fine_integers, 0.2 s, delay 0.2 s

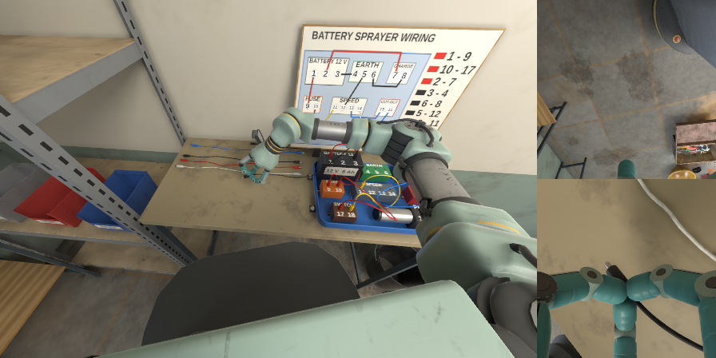R 521 -18 50, 8 52 -85, -13 -84 -53, 2, tips 0 -8 130, 8 3 131, -9 4 131. L 220 384 325, 0 0 -100, 0 -100 0, 142, tips 0 82 147, 71 -41 147, -71 -41 147. Base. Head -10 50. Camera 101 -12 531, 63 -11 -77, -17 -99 0
52071,-1843,4998,-25797,1931,-509,212,0,-818,13005,849,348,13150,-905,382,13136,22006,38399,32537,31411,4,-36,14210,0,8198,14658,7107,-4105,14654,-7107,-4105,14654,0,0,0,-1731,8743

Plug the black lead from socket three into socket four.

51839,-4265,8322,-25438,5048,385,0,0,-736,12896,311,133,12774,-407,181,12773,21979,38383,32551,31419,5,-45,14210,0,8202,14656,7109,-4106,14652,-7108,-4106,14653,15,-15,-2,-1732,8741
